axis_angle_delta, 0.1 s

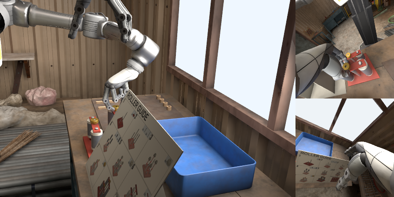R 596 -374 470, 0 0 -100, 100 -7 0, 104, tips 9 -10 133, 25 112 135, 7 113 135, -11 113 131. L 601 -48 167, 0 -2 -100, 87 50 -1, 22, tips 15 -32 134, 26 -71 135, 7 -70 135, -12 -47 60. Base. Camera 715 -1088 569, 0 94 -33, 100 1 4

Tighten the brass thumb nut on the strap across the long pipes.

right position: 0.0 0.0 0.0
left position: 0.0 0.0 0.0; rotation: 0.21 0.13 -0.97 2.8; gripper: 2.2; thumb: 0.0 -0.1 -0.1; index: 0.0 -0.1 0.0; middle: 0.0 -0.1 0.0; ring: 0.0 0.1 0.0
base: 0.0 0.0 0.0
